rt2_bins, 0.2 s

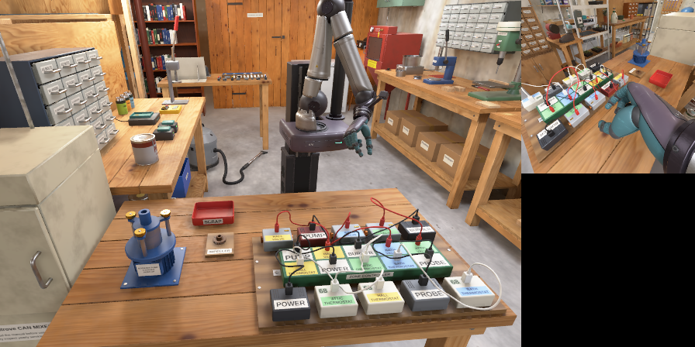R 357 98 243, 60 17 -78, 34 -94 6, 15, tips 15 26 125, 16 68 126, 6 44 74, -10 40 66, -21 39 60. Base. Camera 1284 -422 670, -88 14 -45, 16 99 -1

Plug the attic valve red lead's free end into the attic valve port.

1 128 128 128 128 128 128 217 128 128 128 128 128 128 128 128 128 128 128 128 128 128 128 128 128 128
